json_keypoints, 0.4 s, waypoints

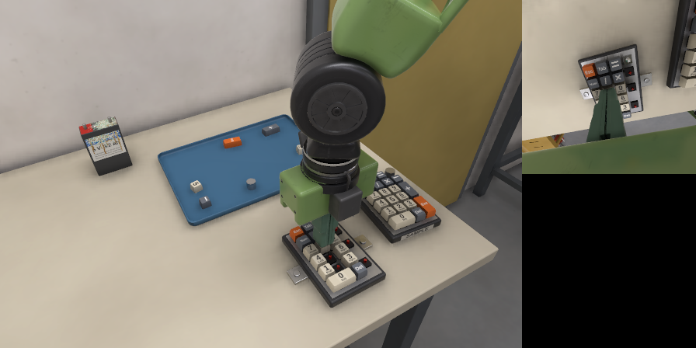R 686 93 34, 0 0 -100, -73 -69 0, 0. Base. Camera 655 434 452, 24 -72 -65, -96 -28 -5
{"arm": {"points": [685.6, 92.3, 153.7, 692.8, 99.7, 33.8, 678.3, 85.9, 33.7]}, "base": [0.0, 0.0, 0.000]}

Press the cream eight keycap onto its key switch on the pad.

{"arm": {"points": [685.7, 92.2, 142.3, 692.9, 99.8, 22.3, 678.2, 85.8, 22.2]}, "base": [0.1, 0.0, 0.000]}
